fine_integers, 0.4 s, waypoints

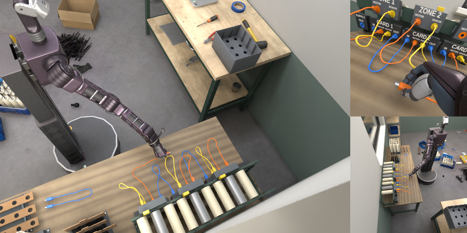R 421 -562 781, 42 -7 -90, -17 -99 0, 10, tips 12 27 105, 20 49 106, 6 50 106, -8 34 52, -17 33 46. Base. Camera 94 -1006 2232, 30 39 -87, 86 -50 8
42077,-56170,78092,30205,-2549,6756,1005,1185,2699,10469,1965,4925,10574,554,5003,10559,-832,3358,5152,-1737,3316,4618,0,0,0

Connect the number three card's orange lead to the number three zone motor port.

42321,-53427,81312,29241,-6002,6569,0,1483,4951,9618,1780,3816,10178,449,3908,10069,-828,3352,4892,-1769,3422,4320,-2,2,-1
